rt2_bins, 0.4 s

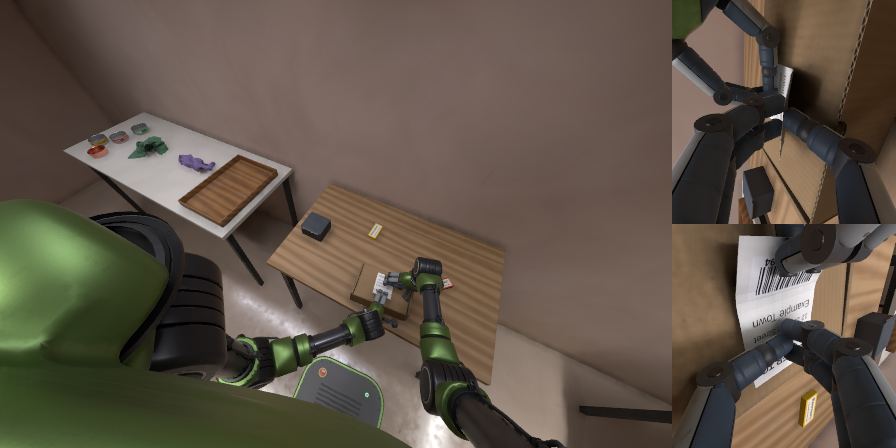R 527 -32 96, 0 67 -74, -1 74 67, 0, tips 0 -1 143, 12 5 147, -12 5 146. L 457 -23 110, 89 -8 -46, -46 0 -89, 0, tips 0 7 145, 12 -6 147, -12 -6 146. Base. Camera 101 28 1007, 55 23 -80, 39 -92 0

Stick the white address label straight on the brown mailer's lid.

0 127 128 128 128 128 128 255 128 130 127 128 125 127 128 126 127 128 127 129 128 128 128 255 128 137 132 128 118 132 128 120 132 128 128 128
